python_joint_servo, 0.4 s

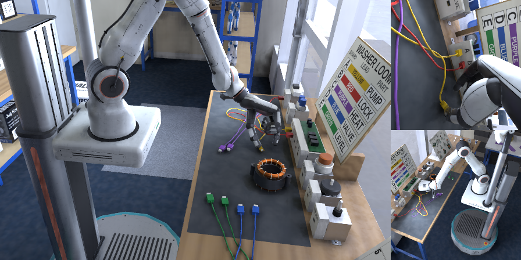R joints -32 29 124 84 -44 -69, 598 155 884, 23 -52 -82, 94 33 5, 28, tips 20 32 176, 22 99 178, 9 62 105, -14 57 94, -30 55 85. Torso joints 574. Base. Camera 434 -894 1555, -9 85 -52, 99 12 3
arm.servo_j([-0.563, 0.505, 2.170, 1.469, -0.760, -1.206])
arm.gripper.move(0.028)
arm.move_thumb(0.020, 0.032, 0.176)
arm.move_index(0.022, 0.099, 0.178)
arm.move_middle(0.009, 0.062, 0.105)
arm.move_ring(-0.014, 0.057, 0.094)
arm.move_little(-0.030, 0.055, 0.085)
torso.move(0.574)
base.move(0.000, 0.000, 0.000)

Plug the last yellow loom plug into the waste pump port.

arm.servo_j([-0.567, 0.506, 2.199, 1.437, -0.775, -1.151])
arm.gripper.move(0.027)
arm.move_thumb(0.024, 0.033, 0.176)
arm.move_index(0.021, 0.100, 0.178)
